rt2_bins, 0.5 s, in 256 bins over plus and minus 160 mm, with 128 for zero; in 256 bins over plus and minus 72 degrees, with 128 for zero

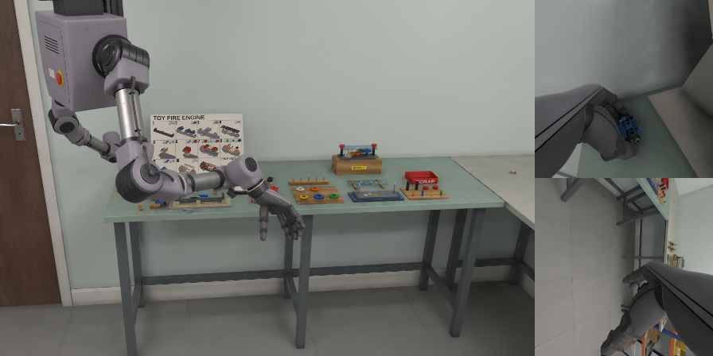R 321 -551 192, -23 -61 -76, 95 2 -30, 96, tips 15 -12 123, 26 105 124, 5 106 125, -16 106 122, -40 102 103. L 380 574 19, 38 -17 -91, -42 -91 0, 46, tips 15 -15 125, 23 -76 126, 5 -76 125, -11 -40 66, -27 -38 60. Base. Camera -517 -1574 934, 56 73 -39, 80 -61 2

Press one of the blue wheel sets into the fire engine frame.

0 128 128 128 128 128 128 0 128 128 128 128 128 128 128 128 128 128 128 128 128 128 128 117 117 162 129 132 127 179 129 116 125 128 133 127 128 131 127 128 128 126 128 128 126 128 128 128
